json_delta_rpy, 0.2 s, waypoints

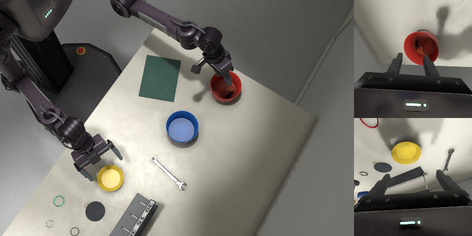R 487 -352 116, 53 -16 -83, 44 89 11, 110. L 703 129 135, 43 -6 -90, -81 42 -41, 49. Camera 756 -463 1458, -10 27 -96, 88 46 4

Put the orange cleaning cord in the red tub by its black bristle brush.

{"right": {"position": {"x": 0.1, "y": 0.0, "z": 0.0}}, "left": {"position": {"x": -16.1, "y": 2.1, "z": 32.3}, "rotation": {"roll": 0.0, "pitch": 0.6, "yaw": 0.5}, "grip": 0.81}}
